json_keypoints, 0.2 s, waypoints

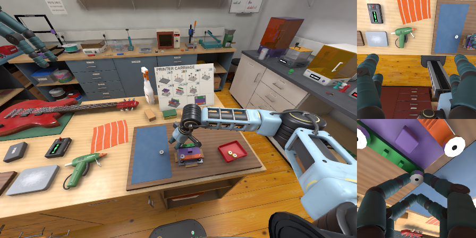R 463 -69 952, 22 18 -96, -64 77 0, 14, tips 18 -15 131, 19 16 131, -19 6 127, -19 -5 127. L 476 304 1351, 0 0 -100, 0 -100 0, 112, tips 19 66 131, 19 -66 131, -19 -66 131, -19 66 131. Base. Head -10 45. Camera 134 -13 1448, 69 -12 -71, -17 -98 0
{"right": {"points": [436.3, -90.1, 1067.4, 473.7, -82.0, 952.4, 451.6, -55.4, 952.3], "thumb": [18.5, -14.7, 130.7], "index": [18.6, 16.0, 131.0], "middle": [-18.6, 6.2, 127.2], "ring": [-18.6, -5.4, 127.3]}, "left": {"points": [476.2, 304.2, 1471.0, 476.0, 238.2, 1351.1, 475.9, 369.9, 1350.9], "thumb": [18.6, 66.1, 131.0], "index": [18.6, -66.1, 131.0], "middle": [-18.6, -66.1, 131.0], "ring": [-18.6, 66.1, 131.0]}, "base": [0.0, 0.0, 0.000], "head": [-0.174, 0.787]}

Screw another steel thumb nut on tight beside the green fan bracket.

{"right": {"points": [432.2, -84.3, 1067.4, 468.9, -82.2, 952.7, 461.9, -62.9, 952.7], "thumb": [18.7, -0.5, 125.2], "index": [18.6, -4.2, 122.2], "middle": [-18.6, -2.4, 122.6], "ring": [-18.6, 4.0, 122.6]}, "left": {"points": [476.0, 304.0, 1471.1, 475.9, 238.1, 1351.2, 475.9, 369.8, 1351.0]}, "base": [-0.1, -0.1, 0.000]}
